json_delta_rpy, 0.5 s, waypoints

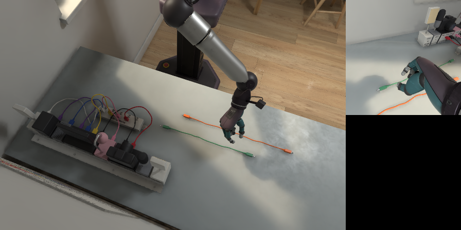R 572 422 871, 26 50 -83, 80 -59 -11, 12, tips 15 28 124, 15 66 125, 6 44 74, -10 40 65, -21 39 60. Base. Camera 969 316 1797, -39 -17 -90, -37 93 -1

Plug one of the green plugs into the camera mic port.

{"arm": {"position": {"x": -1.5, "y": 76.2, "z": -28.1}, "rotation": {"roll": -4.4, "pitch": -4.4, "yaw": 37.7}, "grip": 0.12, "thumb": {"thumb_x": 0.1, "thumb_y": 0.1, "thumb_z": 0.0}, "index": {"index_x": -0.1, "index_y": 0.3, "index_z": -0.3}, "middle": {"middle_x": 0.1, "middle_y": -0.3, "middle_z": -0.1}, "ring": {"ring_x": 0.0, "ring_y": -0.2, "ring_z": 0.0}, "little": {"little_x": -0.4, "little_y": -0.6, "little_z": -0.3}}, "base": {"forward": 0.1, "left": 0.0, "turn_left": 0.0}}
